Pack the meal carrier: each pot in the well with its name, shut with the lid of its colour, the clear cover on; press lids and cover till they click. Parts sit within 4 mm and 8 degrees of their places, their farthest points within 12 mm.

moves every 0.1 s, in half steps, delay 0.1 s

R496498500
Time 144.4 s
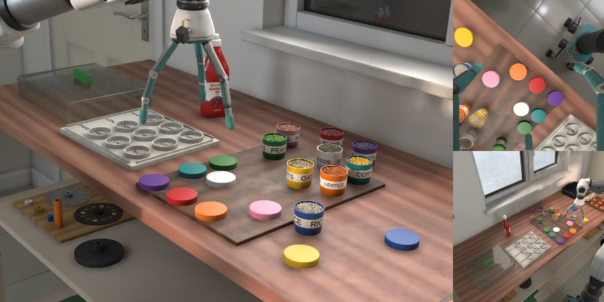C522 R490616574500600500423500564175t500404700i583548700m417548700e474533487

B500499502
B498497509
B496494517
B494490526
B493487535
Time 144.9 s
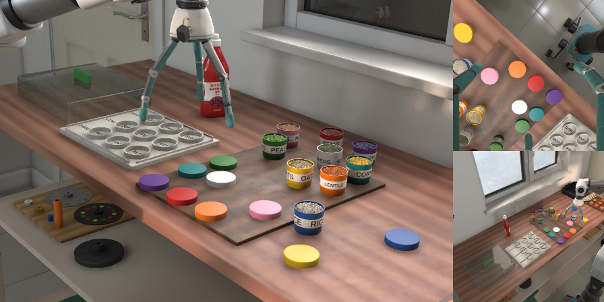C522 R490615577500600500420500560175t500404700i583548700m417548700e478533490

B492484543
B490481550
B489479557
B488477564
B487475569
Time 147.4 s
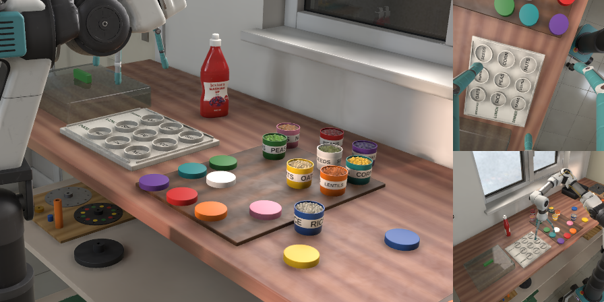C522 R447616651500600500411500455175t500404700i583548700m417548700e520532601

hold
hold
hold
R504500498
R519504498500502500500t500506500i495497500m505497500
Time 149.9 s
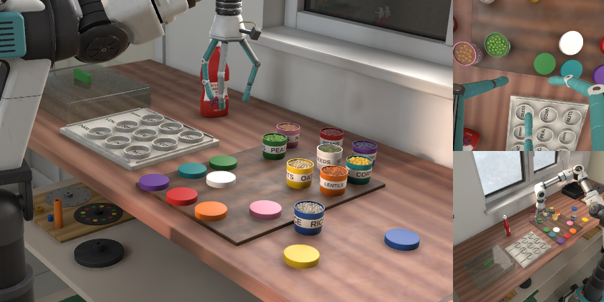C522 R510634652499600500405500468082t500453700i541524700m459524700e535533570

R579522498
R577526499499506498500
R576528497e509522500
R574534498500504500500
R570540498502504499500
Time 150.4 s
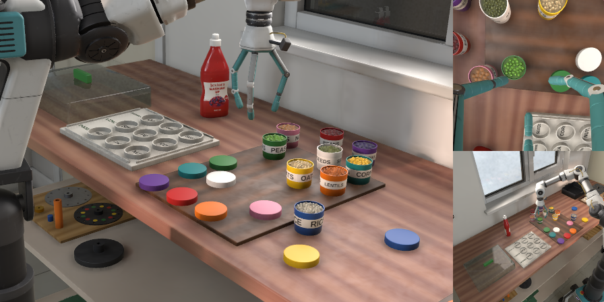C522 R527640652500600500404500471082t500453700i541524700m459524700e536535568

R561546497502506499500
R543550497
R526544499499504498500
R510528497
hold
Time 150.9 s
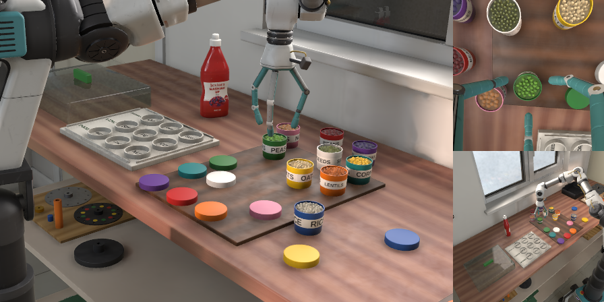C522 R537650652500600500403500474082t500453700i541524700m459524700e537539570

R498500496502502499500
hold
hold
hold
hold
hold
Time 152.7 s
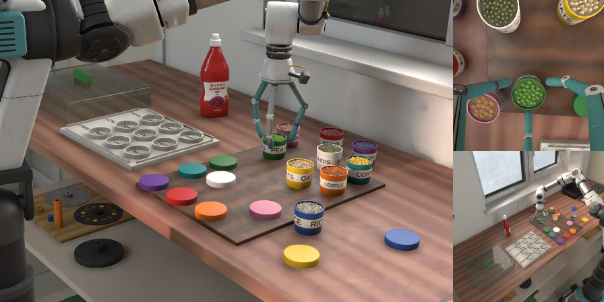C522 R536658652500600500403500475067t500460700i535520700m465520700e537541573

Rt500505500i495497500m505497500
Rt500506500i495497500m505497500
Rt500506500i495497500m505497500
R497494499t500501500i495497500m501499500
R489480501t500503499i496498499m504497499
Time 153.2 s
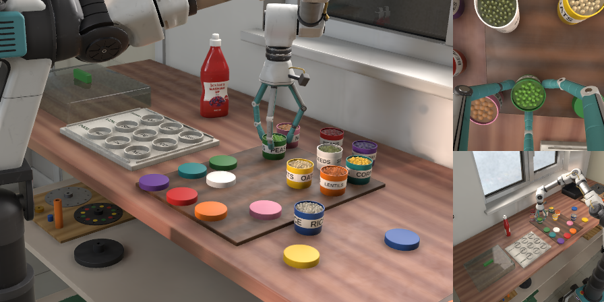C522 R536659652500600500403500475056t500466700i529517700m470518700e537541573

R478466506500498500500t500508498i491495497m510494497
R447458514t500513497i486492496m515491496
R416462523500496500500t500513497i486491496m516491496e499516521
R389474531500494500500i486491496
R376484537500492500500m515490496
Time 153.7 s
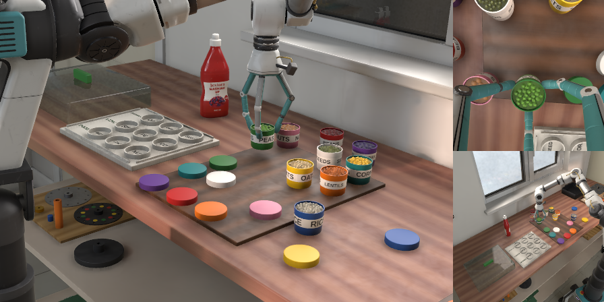C522 R524652656500600500404500473053t500467699i528516700m471518700e537542575

R372492539t500511498
R371494537500494500500
R371496537500494500500
R371496537501494502500
R371498537501494502500
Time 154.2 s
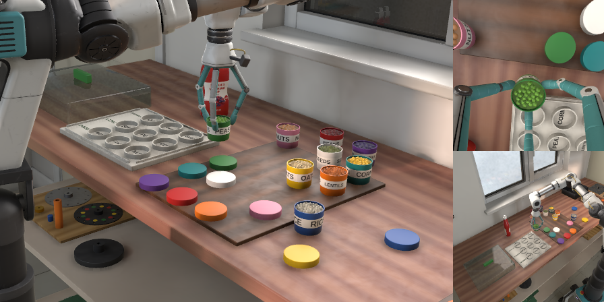C522 R496651664500600500405500468053t500467699i528516700m471517700e535553587

R371496537501494502500
R371496536500492500500
R371496537500494500500
R375496536500494500500
R383496534500494500500
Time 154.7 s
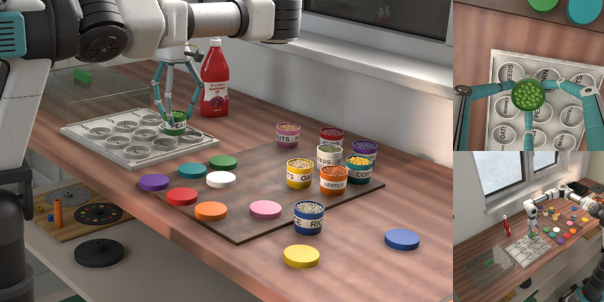C522 R469652673500600500407500463053t500467699i528516700m471517700e526577604

R404496526500494500500
R426496518502494499500
R458496509502496499500
hold
hold
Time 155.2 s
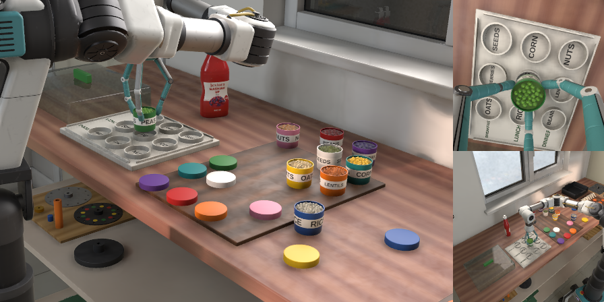C522 R454652677500600500408500460053t500467699i528516700m471517700e516588613

hold
hold
R498496496
hold
R499496494
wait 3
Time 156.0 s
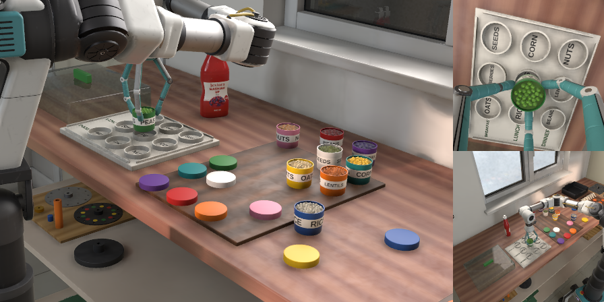C522 R454652677500600500408500460053t500467699i528516700m471517700e516587613

R501504497
R505512496
R505520496
R503522496
R498522496
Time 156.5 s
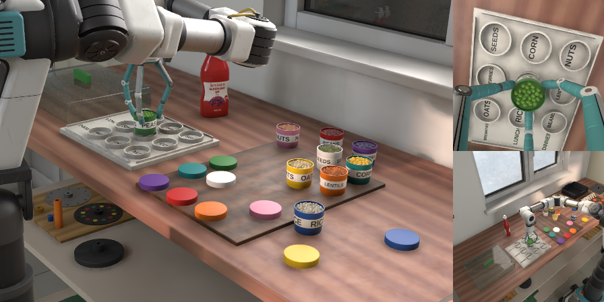C522 R455655677500600500408500460053t500467699i528516700m471517700e517588612

R496516497
R498510496
hold
hold
hold
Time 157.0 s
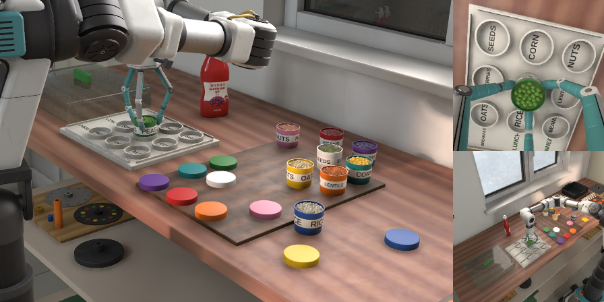C522 R455657677500600500408500460055t500466699i529517700m470518700e517589612

Rt500506499i493495498m507495498
R499496498t500501500i500500501m500500501
Rt500499500i501500500m499500500
Rt500498500i501501500m499501500
R498496496t500498500i501501500m498501500
R498492496t500497500i502501500m498501500
R500476496t500492500i508504500m493503500
R509456496t500489500i511506500m490505500
R535442490
R566438481
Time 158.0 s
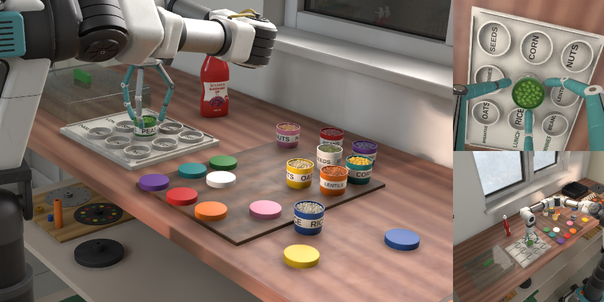C522 R456653676500600500408500460077t500455699i539523700m461523700e518586611

R599452475500498500500
R617468471
R625484469
R625492469
R626496471e538400426
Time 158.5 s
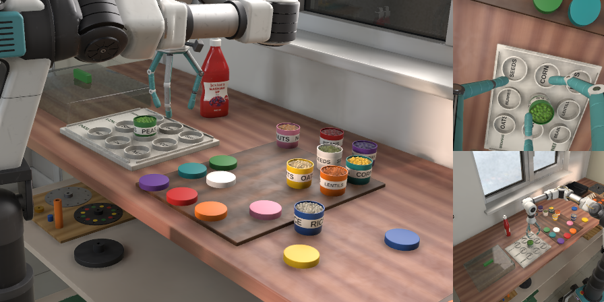C522 R478646672500600500409500459082t500453699i541524700m459524700e531566597

R627498470500498500500
R629500469
R629500469
R627500470
R627500470500498500500
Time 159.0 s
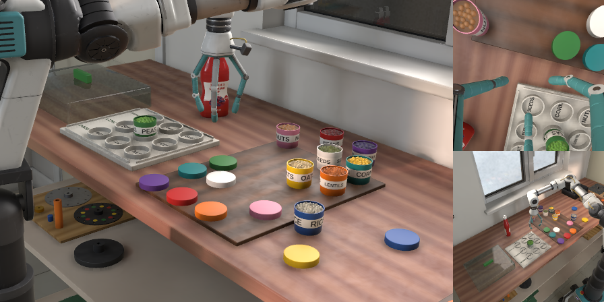C522 R507646666500600500409500458082t500453699i541524700m459524700e535548583

R627500470
R627502470
R627502468
R627502468
R627502468e507510483
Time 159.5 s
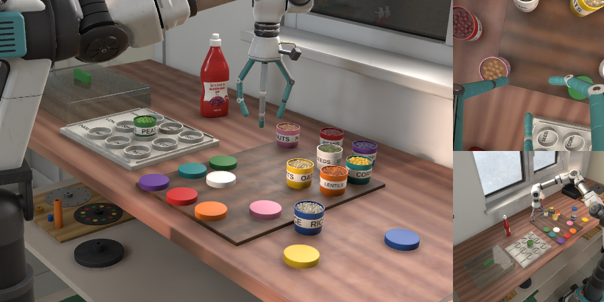C522 R535647661499600500410499457082t500453699i541524700m459524700e537542575

R627502470502498499500e508518489
R627504470e509528496
R627504470
R625506469499498498500
R625506469
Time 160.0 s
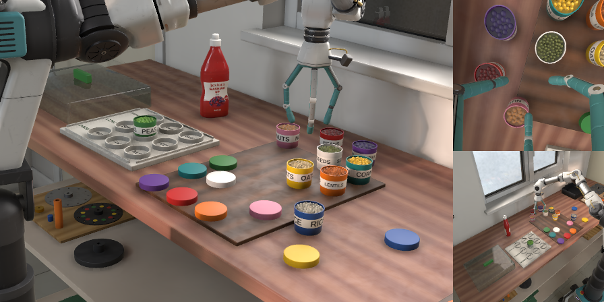C522 R563649655499600500410499456082t500453699i541524700m459524700e538546573

R619508471
R611510473501498497500
R591514476
R565516482
R535510490
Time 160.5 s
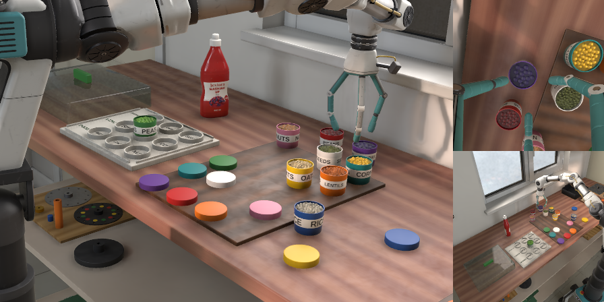C522 R589652650499600500411499455082t500453699i541524700m459524700e539554577

hold
hold
hold
R496522497t500503500i498498499m502498499
R496544497t500505500i496497499m504497499
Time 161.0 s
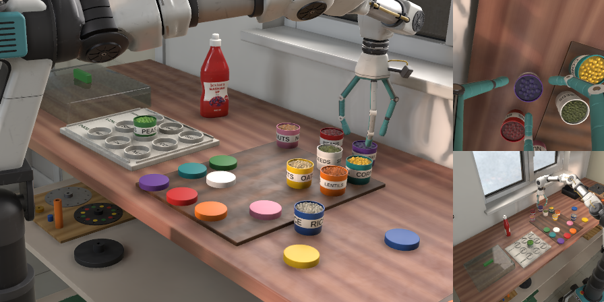C522 R591653649500600500411500455081t500454699i540523700m459523700e538555578

R495550498t500505500i496497500m504498500
R497534499t500505500i496498500m504498500
R496516497t500505500i496498500m504498500
Rt500505500i496498500m504498500
Rt500505500i496498500m504498500
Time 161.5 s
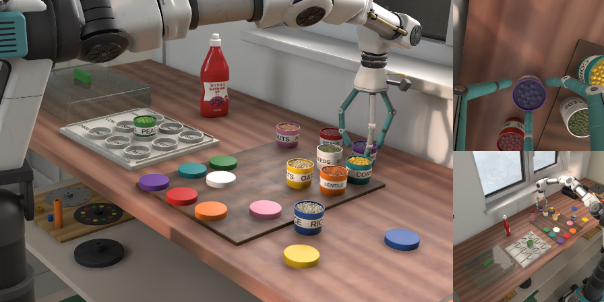C522 R591661650500600500411500455066t500462699i535520699m465520699e538558580

Rt500505500i496498500m504498500
Rt500505500i496498500m504498500
R494492496t500505500i496498500m504498500
R494476496t500501500i496498500m504498500
R490454498t500503499i496497499m504497499
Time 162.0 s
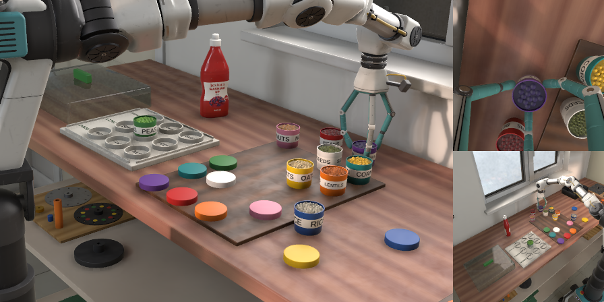C522 R591661650500600500411500455056t500468700i530518700m470518700e538558580

R477424502t500507498i491494498m509494498
R454406511t500512497i486492496m514492496
R426410522e499466489
R400430532498498501500i486492497m514492497e496472495
R381458539e496484500
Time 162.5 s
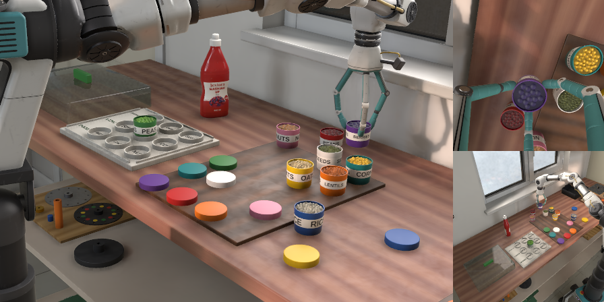C522 R583645652500600500411500455053t500469699i529517699m471517699e538548575

R372478544
R369488545501498502500
R368494544
R368496544
R368498544500498500500
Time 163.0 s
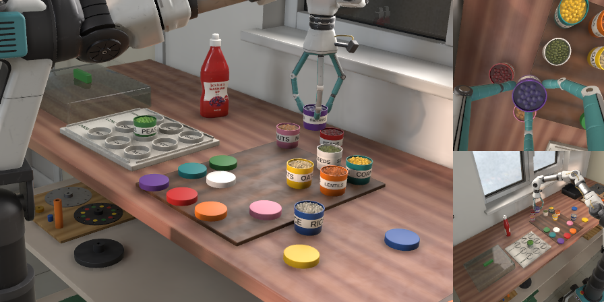C522 R553642662500600500411500454053t500469699i529517699m471517699e537544576

R369498545
R369498545
R370496543501498502500
R370496543
R370496543
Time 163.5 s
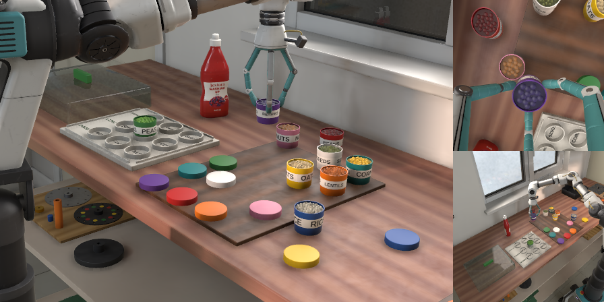C522 R527642671500600500412500453053t500469699i529517699m471517699e535549584

R368496544501498502500
R370498544
R370496543
R370496543
R371496542500498500500e446608581
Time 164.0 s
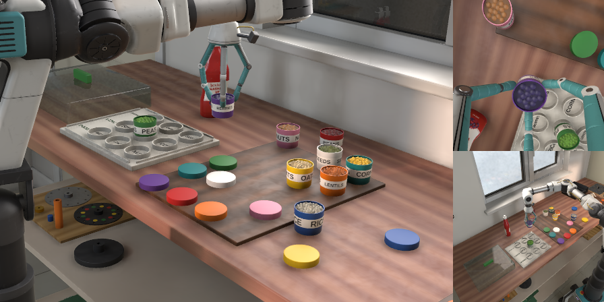C522 R496642682500600500412500452053t500469699i529517699m471517699e530569598

R374496543e435594582
R380494540
R398494533
R425496523502498499500
R456496510
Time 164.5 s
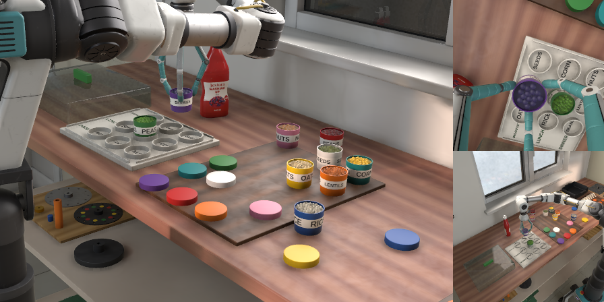C522 R474642690500600499413500451053t500469699i529517699m471517699e516584614

hold
hold
Rt500510498i485493496m514491496
hold
R499500498
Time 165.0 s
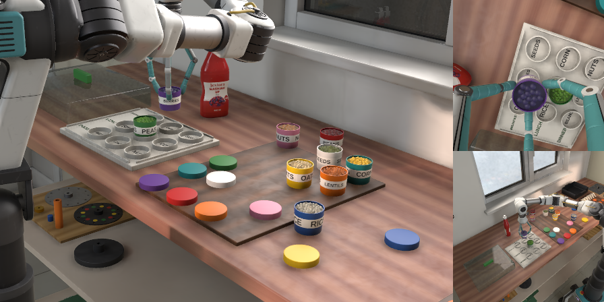C522 R470642691500600500413500450053t500469699i529517699m470517699e515585615

R500520500
R503544501499500503500
R503562501
R502564499i487492497
R498552496
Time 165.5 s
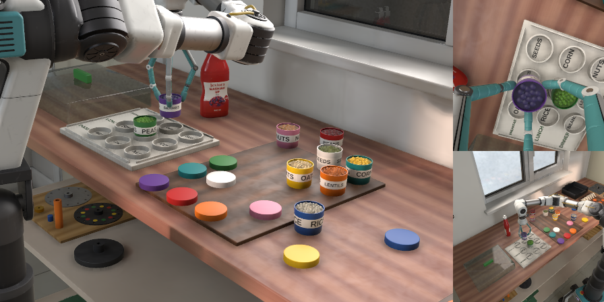C522 R471651691499600499413499450053t500469699i528517699m470517699e515588614

R498536496502500499500
R498522496
R498516496
hold
hold
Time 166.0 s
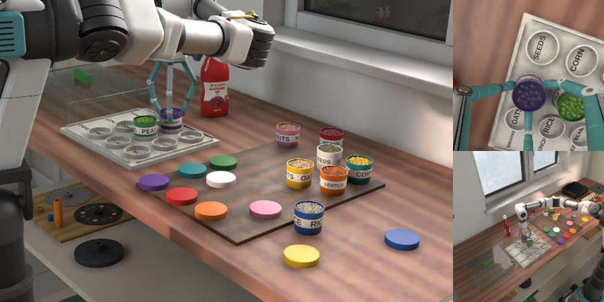C522 R471658691499600500413499450053t500469699i529517699m470517699e515589613

hold
Rt500507499i490494498m511494498
Rt500502499i497498499m504498499
Rt500499500i501500500m499500500
Rt500499500i501501500m499501500
R499496498t500498500i501501500m499501500
R499492498t500498500i502501500m498501500
R499474498t500494500i505503500m495503500
R505456493t500489500i509505500m491505500
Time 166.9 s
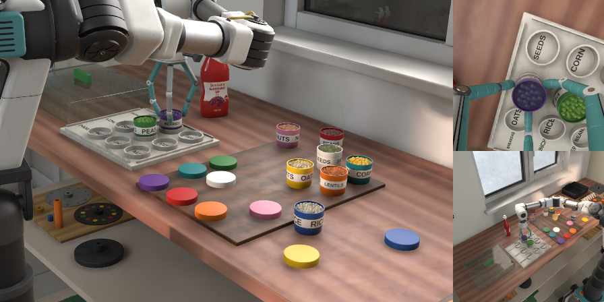C522 R471656691499600500413499450065t500462699i534520699m465520699e515589613

R530444475500498500500t500489500i509505500
R561446455500494500500
R591458436500490500500
R606474425500488500500
R610488420500486500500t500499501
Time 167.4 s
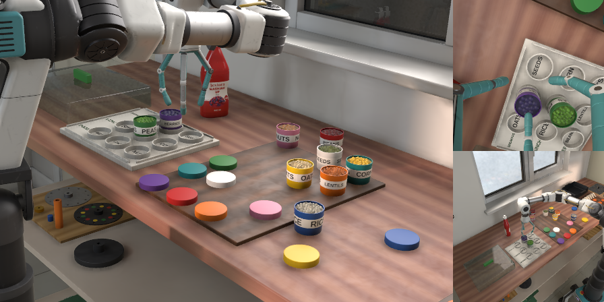C522 R484648683500600500416500446081t500453699i541524699m460523699e526576603

R610494420500486500500
R611496422500486500500
R611496422500488500500
R611498422498488501500
R613498421498488501500e510430429
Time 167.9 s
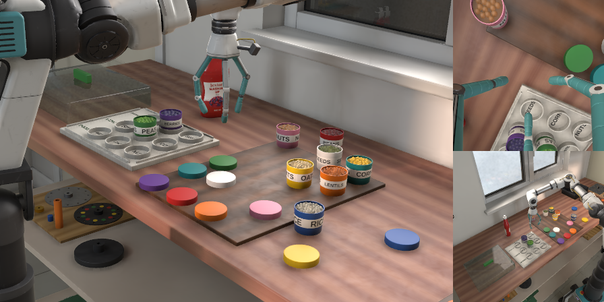C522 R509648666500600500422500438082t500452700i541524699m460523699e534546585

R613500421500486500500e511450430
R613502421500486500500
R612502419500486500500
R612502419500488500500
R613500421500488500500
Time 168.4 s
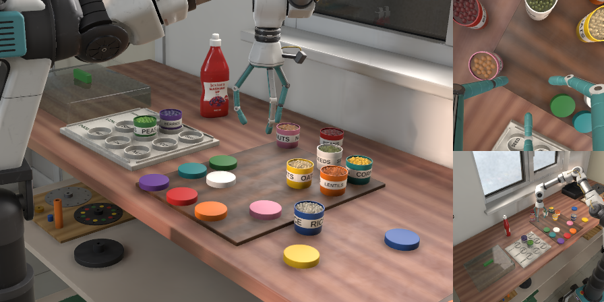C522 R534648650499600500428499430082t500452700i541524699m460523699e536535569

R611502422499488498500
R611502422499486498500
R609504423499486498500e510514451
R611502422500486500500e512522452
R610504420500486500500e513528458
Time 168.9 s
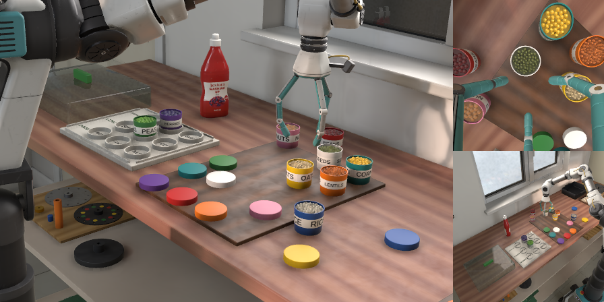C522 R559649634499600500436500423082t500452700i541524699m460523699e538534556

R608502424499488498500e512528465
R601504429499488498500e511530477
R583502442499488498500e509530482
R562502454499486498500
R534500473
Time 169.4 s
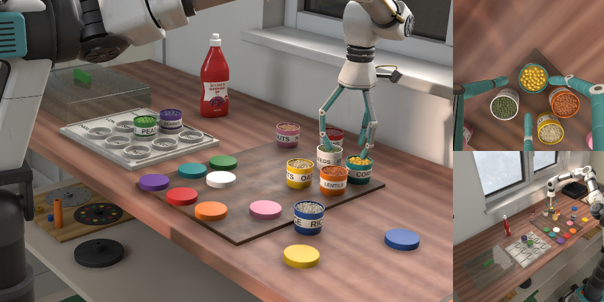C522 R580651620499600500443500418082t500452700i541524699m460523699e540538548

hold
hold
hold
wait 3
R495498504
hold
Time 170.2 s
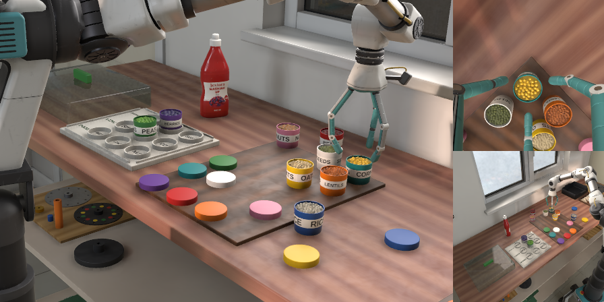C522 R583651619500600499445500416082t500452700i541524699m460523699e540539548

hold
R496496502
hold
hold
R497520499t500501500i499499501m501500501
R496542497t500505500i496497501m504498501
